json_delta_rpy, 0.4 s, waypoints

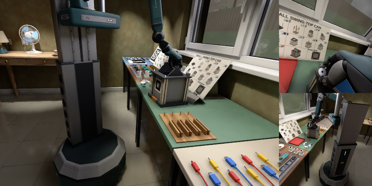R 402 448 902, -14 28 -95, 89 45 0, 17, tips 13 28 123, 24 62 125, 6 59 123. Base. Camera 959 -397 1095, -67 64 -36, 67 74 5

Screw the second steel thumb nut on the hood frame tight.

{"arm": {"position": {"x": 1.4, "y": 2.9, "z": 0.3}, "rotation": {"roll": 0.1, "pitch": -0.3, "yaw": -0.2}, "grip": 0.27, "thumb": {"thumb_x": -0.7, "thumb_y": -5.7, "thumb_z": -0.9}, "index": {"index_x": -0.4, "index_y": 6.3, "index_z": -0.1}, "middle": {"middle_x": 0.8, "middle_y": 5.5, "middle_z": 0.1}}, "base": {"forward": 0.1, "left": 0.0, "turn_left": 0.0}}
